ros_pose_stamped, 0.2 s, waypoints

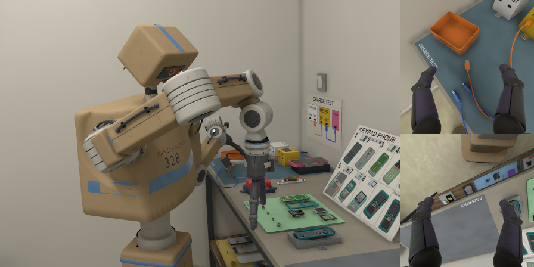R 369 -178 187, 0 0 -100, 0 100 0, 126, tips 0 -74 146, 0 74 147. L 76 734 85, 11 67 -74, 99 -16 0, 126, tips 0 73 147, 0 -71 147. Base. Camera 525 -1085 581, -30 93 -21, 95 30 -5
right_pose: {position: {x: 0.3685, y: -0.1775, z: 0.1869}, orientation: {x: 0.000, y: -1.000, z: 0.001, w: 0.001}}
right_gripper: {position: 0.1261}
right_thumb: {thumb_x: 0.0000, thumb_y: -0.0744, thumb_z: 0.1461}
right_index: {index_x: 0.0000, index_y: 0.0737, index_z: 0.1467}
left_pose: {position: {x: 0.0758, y: 0.7343, z: 0.0848}, orientation: {x: -0.710, y: -0.603, z: -0.276, w: 0.237}}
left_gripper: {position: 0.1261}
left_thumb: {thumb_x: 0.0000, thumb_y: 0.0725, thumb_z: 0.1466}
left_index: {index_x: 0.0000, index_y: -0.0707, index_z: 0.1472}
base: {forward: 0.0000, left: 0.0000, turn_left: 0.000}

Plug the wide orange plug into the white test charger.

right_index: {index_x: 0.0000, index_y: 0.0736, index_z: 0.1468}
left_pose: {position: {x: 0.0749, y: 0.7320, z: 0.0821}, orientation: {x: -0.709, y: -0.606, z: -0.275, w: 0.233}}
left_gripper: {position: 0.1058}
left_thumb: {thumb_x: 0.0000, thumb_y: 0.0615, thumb_z: 0.1456}
left_index: {index_x: 0.0000, index_y: -0.0597, index_z: 0.1462}
